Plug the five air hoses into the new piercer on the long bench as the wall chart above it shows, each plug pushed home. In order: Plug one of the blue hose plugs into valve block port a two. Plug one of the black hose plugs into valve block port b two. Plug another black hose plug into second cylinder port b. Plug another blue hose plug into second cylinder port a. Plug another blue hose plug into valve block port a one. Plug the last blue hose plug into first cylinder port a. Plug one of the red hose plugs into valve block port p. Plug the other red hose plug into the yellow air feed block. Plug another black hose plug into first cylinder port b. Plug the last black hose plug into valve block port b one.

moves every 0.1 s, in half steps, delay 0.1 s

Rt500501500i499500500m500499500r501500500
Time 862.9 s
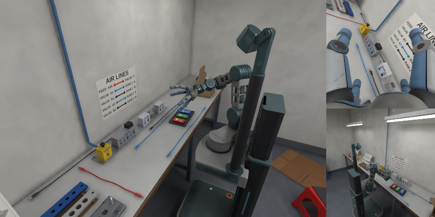C528 R524639535408529474475507597160t500407658i593500658m500593658r407500658e618586514

R500494500t500512500i488500500m500488500r512500500
R500488500
R500480500t500511499i489500499m500489499r511500499
R500474500t500511499i490500499m500490499r510500499
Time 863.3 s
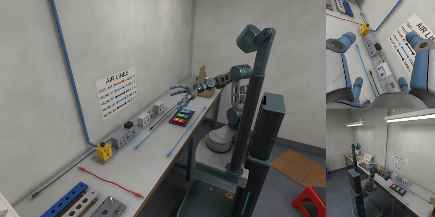C528 R524637535408529474475507596145t500418658i582500658m500582658r418500658e618586513

R500480500t500512500i489500500m500489500r511500500
R500490500t500512500i488500500m500488500r512500500
Rt500513500i488500500m500488500r512500500
Rt500512500i488500500m500488500r512500500
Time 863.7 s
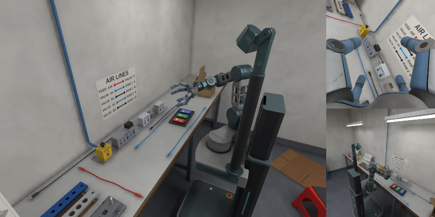C528 R524634535408529474475507596117t500433657i570500658m500570658r430500658e619586511

Rt500512500i488500500m500488500r512500500
Rt500512500i488500500m500488500r512500500
R500492500t500512500i488500500m500488500r512500500e500492500
R500478500t500512500i488500500m500488500r512500500e500478500
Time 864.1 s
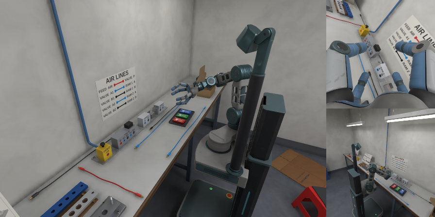C528 R524634535408529474475507596087t500449657i555500658m500555658r445500658e619586512

R500464500t500512500i488500500m500488500r512500500e500464500
R500458500t500512500i488500500m500488500r512500500e500458500
R500462500t500512500i487500500m500487500r513500500e500460500
R500476500t500511500i487500500m500487500r513500500e499474502
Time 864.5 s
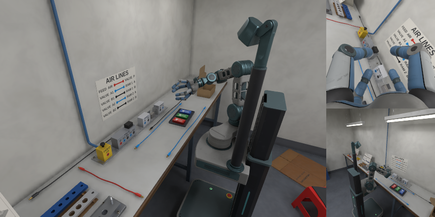C528 R524625535408529474475507597054t500466658i539500658m500539658r461500658e619577511

Rt500505500i487500500m500487500r513500500
R498500499t500504500i494500500m500494500r506500500
Rt500501499m500498499r501500499
Rt500508497i491500496m500491496r509500496
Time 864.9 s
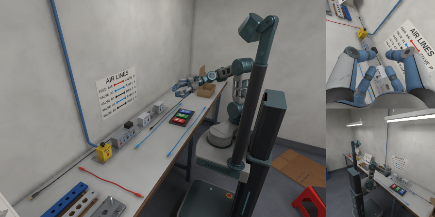C528 R524624535408529474475507596037t500473658i529500658m500529658r471500658e619576512

Rt500501500i498500500m500499500r501500500
Rt500505498i490500496m500491497r510500497 B500500501
Rt500510496i483500492m500483493r517500493 B500500505
Rt500497501i503500501m500502501r498500501 B499500511
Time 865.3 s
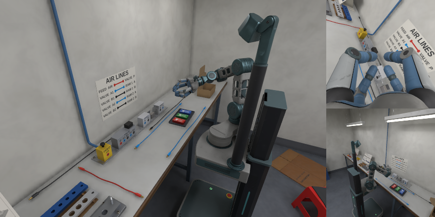C528 R524624535408529474474507596025t500478655i521500655m500522655r478500655e619576511

B499500518
B499500524
Rm500505502r495500502 B498500530
B498500535
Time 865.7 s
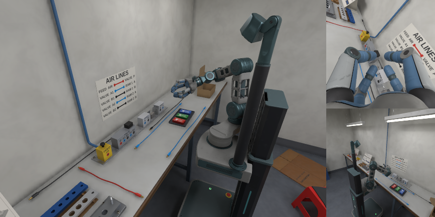C528 R521624530410529468469507595032t500474657i525500657m500525657r475500657e617576512

B498500539
B497500544
B497500550
B497500555
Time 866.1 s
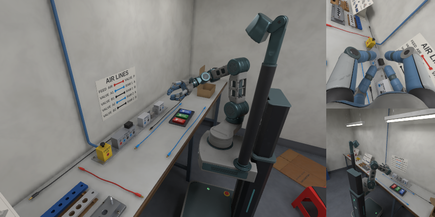C528 R515624519414529457457507590033t500474657i526500657m500526657r474500657e613576513

R498500499 B496500559
B496500562
B496500566
B496500570
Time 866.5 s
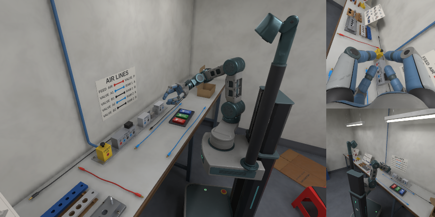C528 R509624501424529442442507581033t500474657i526500657m500526657r474500657e606576513

B496500574
B495500577
B495500579
B495500581
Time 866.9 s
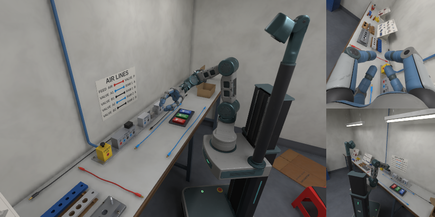C528 R506624478439529427425507566033t500474657i526500657m500526657r474500657e598576512

B495500583
B495500585
R501500498 B495500586
B495500586
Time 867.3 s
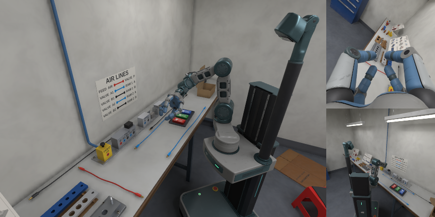C528 R508624453459529414411507545033t500474657i526500657m500526657r474500657e590576509

B494500587
B494500586
B495500586
B495500584
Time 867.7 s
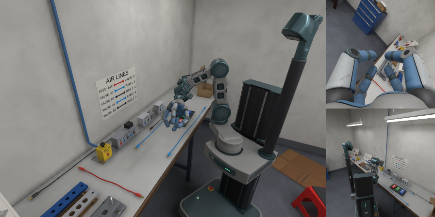C528 R518624428482529406402507520033t500474657i526500657m500526657r474500657e582576503

B495500583
B495500581
B495500579
B495500576
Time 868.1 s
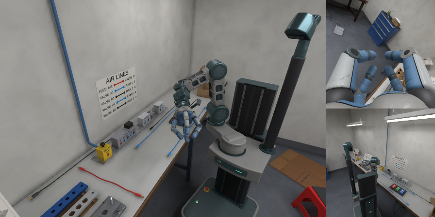C528 R535624405509529405400507493033t500474657i526500657m500526657r474500657e575576494

B495500573
B496500569
B496500565
R498500499 B496500561
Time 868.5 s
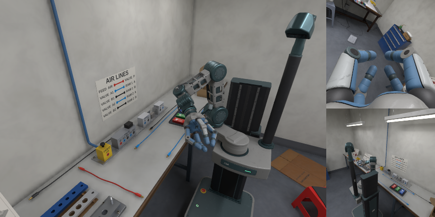C528 R551624392529529409404507472033t500474657i526500657m500526657r474500657e572576487

B496500557
B497500553
B497500547
B497500542
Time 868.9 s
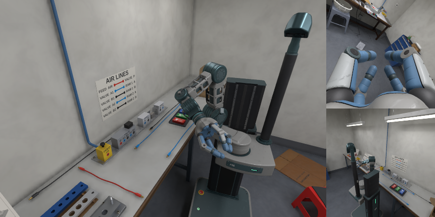C528 R564624384542529414409507458033t500474657i526500657m500526657r474500657e571576482

R499500502 B497500536
B498500531
B498500525
B499500520
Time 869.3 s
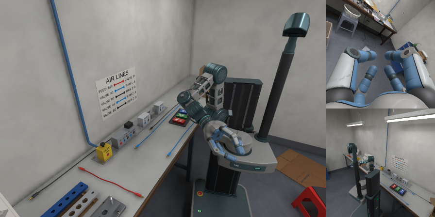C528 R574624380550529419414507449033t500474657i526500657m500526657r474500657e570576478

B499500514
R500500500 B499500508
R499500502 B498500501
B491500488
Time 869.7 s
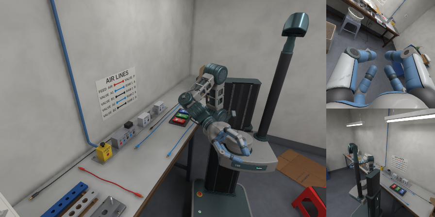C528 R577624380553529421416507446033t500474657i526500657m500526657r474500657e570576477

B479501471
B467501455
R498496506 B457502446
B451503438
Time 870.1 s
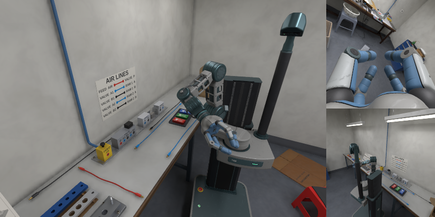C528 R570624394545529416411507455033t500474657i526500657m500526657r474500657e572576488

B449503434
R502500501 B451503438
B457502446
B466501457
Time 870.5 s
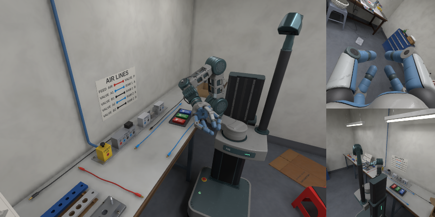C528 R560624426528529408404507473033t500474657i526500657m500526657r474500657e581576518

B478501472
R501502496 B491500488
hold
hold
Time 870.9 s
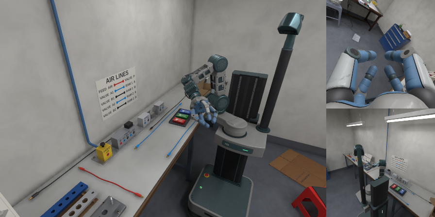C528 R559624438522529407402507479033t500474657i526500657m500526657r474500657e587576531

hold
R502498501
hold
hold
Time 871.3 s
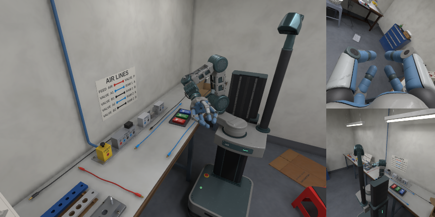C528 R559624437522529407402507479033t500474657i526500657m500526657r474500657e587576531

hold
B500500500
R493502500500500503500
R480504501500500507500
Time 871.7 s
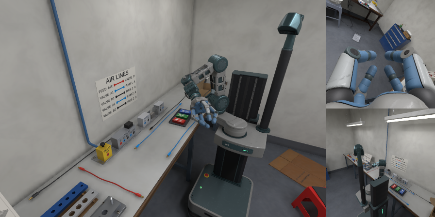C528 R559624437522529407402506479033t500474657i526500657m500526657r474500657e587576531

R466508500500500514500
R451512500501498520500
R437514502502498526500
R423520505502498531500e458504483
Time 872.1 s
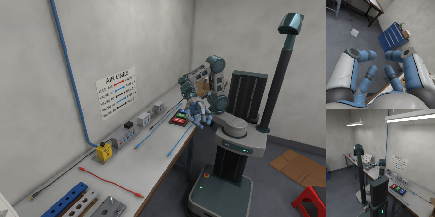C528 R550626438519532407403495478033t500474657i526500657m500526657r474500657e583577530

R412524507503496537500e453504479
R402526507506496541500e446508479
R396530512505496545500e442510481
R389534519507494549500e439512482
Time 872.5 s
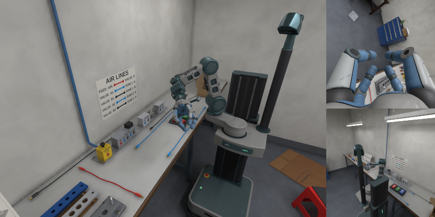C528 R531631439512539409408469475033t500474657i526500657m500526657r474500657e572578526

R381538523510492551500e434516483
R379540529512490552500e434520483
R381544536514488554500e434522483
R382548542516486553500e436524487
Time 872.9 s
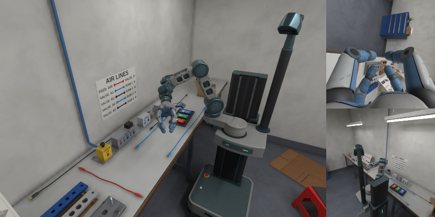C528 R506640445503548412428440465033t500474657i526500657m500526657r474500657e558582522

R385550549518486554500e438524488
R391552558519484553500e442526488
R400554562520482551500e447528492
R409554566524480549500e453530494
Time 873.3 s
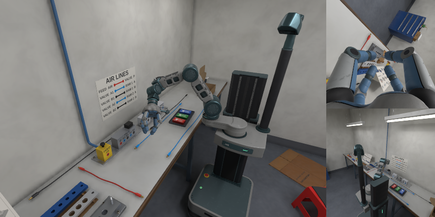C528 R482651457493558419460424449033t500474657i526500657m500526657r474500657e544587520

R419554570524480546500e462532495
R429554572523480543500e468534497
R444554573526478540500e474532499
R455552574526478536500e481532499
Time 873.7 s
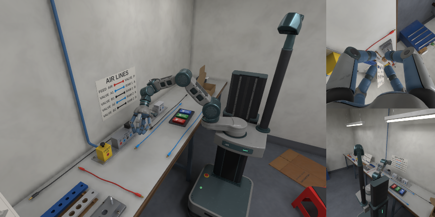C528 R466663472485567427494426433033t500474657i526500657m500526657r474500657e535595519

R465548571524478532500e486532500
R474546568522480528500e490530500
R484542564522480525500e496528499
R490538559519482521500e499526502
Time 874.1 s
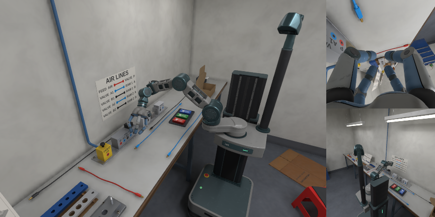C528 R459673487480574436521440423033t500474657i526500657m500526657r474500657e531602520

R495534553516484519500e504524501
R499530546514486515500e504522501
R503526537514486512500e502518501
R504520530511490508500e503514500
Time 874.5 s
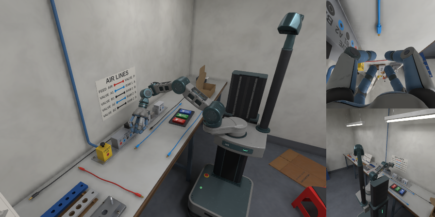C528 R458680498478578442538452421033t500474657i526500657m500526657r474500657e531608521

R502514521508494506500
R501508513505496503500
R501504506
hold
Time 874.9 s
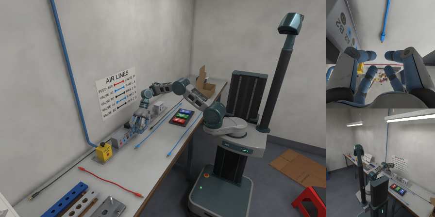C528 R459683502478580445544458421033t500474657i526500657m500526657r474500657e532610521

hold
hold
R500516490
R499534480
R500550473
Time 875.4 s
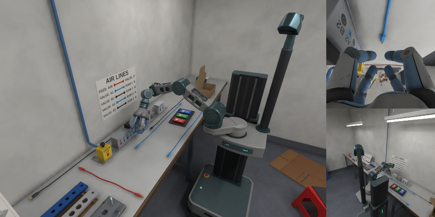C528 R459684502478580445544458421033t500474657i526500657m500526657r474500657e531611521

R500556473500502503500
R500556476
R501550478
R499540487
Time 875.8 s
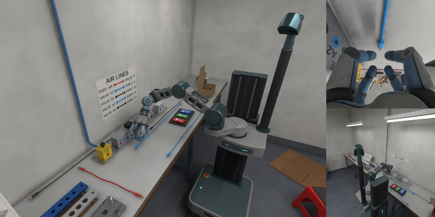C528 R458695496476580445544458421033t500474657i526500657m500526657r474500657e531614516

R498530496
R500516497
hold
hold
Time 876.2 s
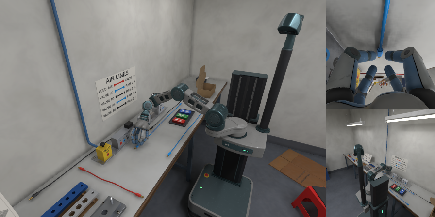C528 R458702494476580445544458420033t500474657i526500657m500526657r474500657e530618515

hold
R500500503
R500504503501500498500
R502506504
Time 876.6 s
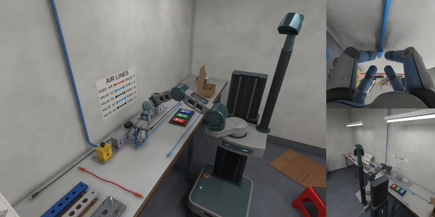C528 R458702494476580445543458420033t500474657i526500657m500526657r474500657e530618515

R502508504
R502508504
R500506503
R500506500
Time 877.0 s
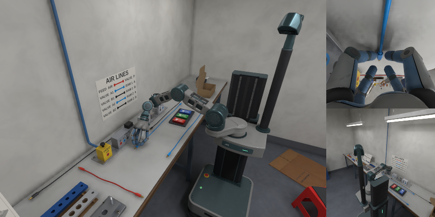C528 R459704495477580445543458420033t500474657i526500657m500526657r474500657e529618515

R498506499
R498506499
R500504500
R500504500
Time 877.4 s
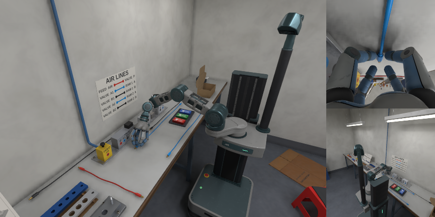C528 R458705495477580445543458420033t500474657i526500657m500526657r474500657e529619516

R500506500
R500500500t500500501
Ri501500501
Rt500499501
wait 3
R501502498t500503500i497500500m500497500r503500500
R501504498t500505500i495500500m500496500r504500500
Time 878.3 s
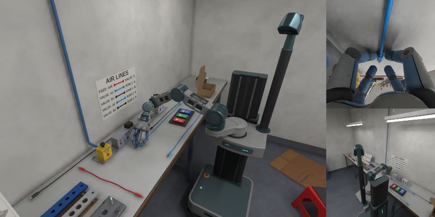C528 R458705495477581445543458420032t500474658i526500657m500526657r474500657e529619516

Rt500505500m500495500r505500500
Rt500505500i496500500m500495500r505500500
Rt500505500i496500500m500495500r505500500
Rt500506500i501500500m500495500r505500500
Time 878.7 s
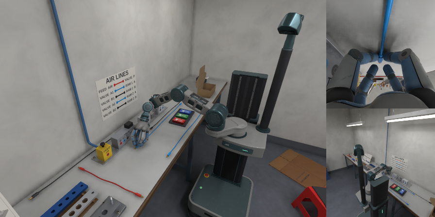C528 R459706495477581445543458420022t500480658i521500657m500521657r479500657e529619516

Rt500506500i501500500m500495500r505500500
Rt500507499m500495500r505500500
Rt500507499m500495500r505500500
Rt500507499m500495500r505500500
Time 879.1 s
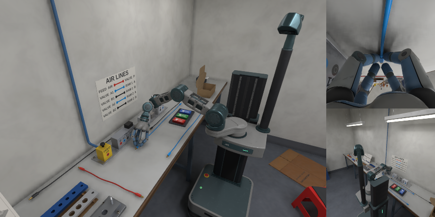C528 R459706495477580445543458420009t500486658i522500658m500514657r485500657e529619516

Rt500507499m500495500r505500500
Rt500506499m500495500r505500500
Rt500508499m500494500r506500500
Rt500508498m500493499r508500499
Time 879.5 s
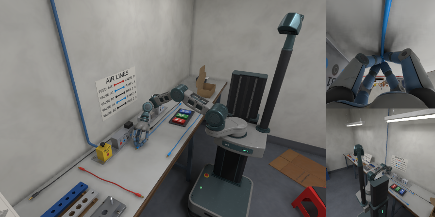C528 R459705495477580445543458420002t500490659i522500658m500511658r488500659e529619516

Rt500508498m500492499r509500498
Rt500507497i497500499m500494497r507500497
Rt500512494i490500496m500487493r515500492
Ri489500496
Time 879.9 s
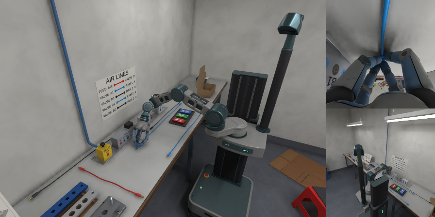C528 R459705495477580445543458420000t500491661i522500658m500510660r489500661e529619516

Rm500487493
hold
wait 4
Rt500509495i493500497m500490494r512500493
Rt500498497i498500498m500501497r501500496
